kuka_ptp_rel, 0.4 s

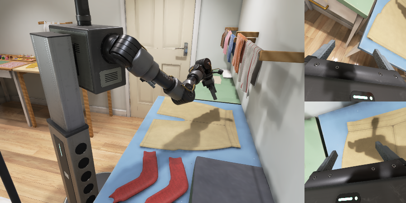R joints 44 19 -23 75 15 -104 57, 674 -400 923, 20 -41 -89, -89 -45 0, 110. L joints 39 17 -25 79 -68 -31 53, 634 88 877, 38 -61 -69, -76 -63 14, 110. Torso joints 775. Base. Camera -454 -874 1410, 67 61 -42, 67 -74 0

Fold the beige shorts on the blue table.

R: PTP_REL {A1 0.03, A2 0.01, A3 -0.04, A4 0.05, A5 0.00, A6 -0.08, A7 0.02}
L: PTP_REL {A1 4.17, A2 -8.71, A3 -1.99, A4 -4.82, A5 -2.38, A6 -6.60, A7 -5.42}
